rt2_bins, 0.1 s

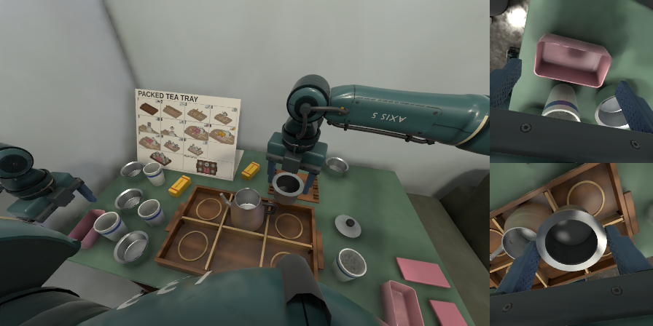R 407 -17 195, -1 -1 -100, -19 -98 1, 75. L 242 523 91, 0 0 -100, 99 14 0, 109. Base. Camera 110 19 526, 71 17 -69, 24 -97 0

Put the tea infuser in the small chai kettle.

0 126 148 129 128 128 138 91 128 128 128 128 128 128 1 128 128 128
